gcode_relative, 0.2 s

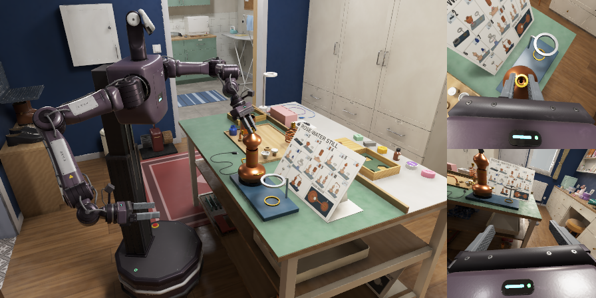R 226 -541 963, 90 40 -18, 44 -84 32, 110. L 559 -77 1070, 48 -31 -82, -55 -84 0, 24. Base. Camera 576 -1394 1634, -10 89 -45, 99 10 -3

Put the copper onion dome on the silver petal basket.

T2 G91 G1 X1.0 Y-0.3 Z-4.1 A0.2 B0.2 C0.0 S12.3
